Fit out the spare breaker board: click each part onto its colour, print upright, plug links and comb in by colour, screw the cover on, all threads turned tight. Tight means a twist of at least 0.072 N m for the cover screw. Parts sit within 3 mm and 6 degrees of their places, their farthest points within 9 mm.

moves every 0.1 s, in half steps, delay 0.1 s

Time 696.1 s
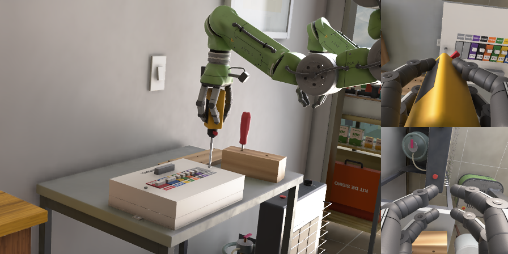C512 R611564699500600500589500455014t519485646i518515647m482515647r482484647e645524633 L520563594500600503446503416018t520516644i518482645m482483645r482518645e578524547

L500490497i502542473m502540474r502459473
L500488497i502542473m502540474r502459473
L501474499i502542473m502540474r502459473
L505462503500506500500i502542473m502540474r502459473
L527464524501514501500t498472484i500541474r500459474
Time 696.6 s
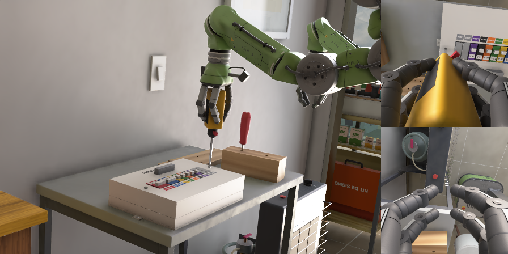C512 R611564699500600500589500455014t519485646i518515647m482515647r482484647e645524633 L520563594501600503446503416018t520517645i518482645m482483645r482518645e578523547

L553472544501524501500
L573512555499530499500
L574516565500532500500
L573514569500532500500
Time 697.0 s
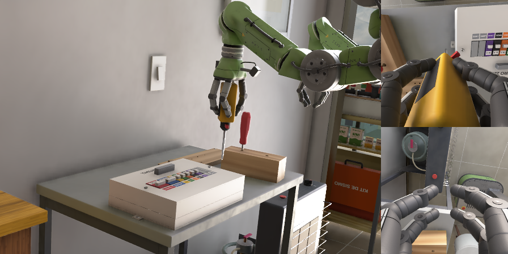C512 R612563699500600500589500455014t519485646i518515647m482515647r482484647e645524633 L533561606500600503430502429018t520517645i518482645m482483645r482518645e582523550

L573510569500532497500
L575502569501532499500
L577496568501532499500
L578488567501532499500
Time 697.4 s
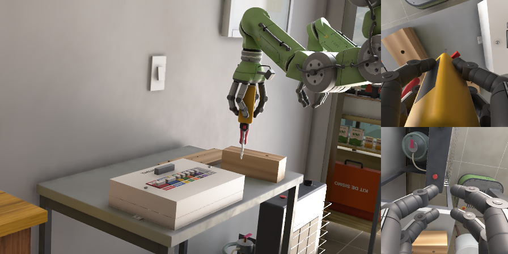C512 R611564699500600500589500455014t519485646i518515647m482515647r482484647e645524633 L549562622501600502415502447018t520517645i518482645m482483645r482518645e584523556

L576486564501532499500
L569484559501530499500
L559486552501526499500
L540494536500516500500
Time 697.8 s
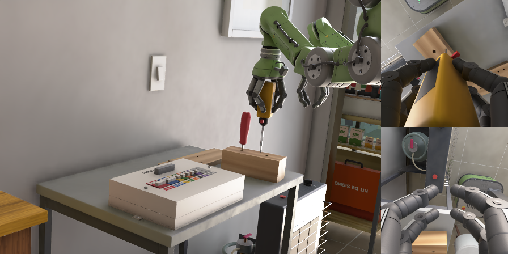C512 R612564699500600500589500455014t519485646i518515647m482515647r482484647e645524633 L564560635502600502406502467018t520517645i518482645m482483645r482518645e587520564

L524500521501510499500
L511502506
L504498499503502500500
hold
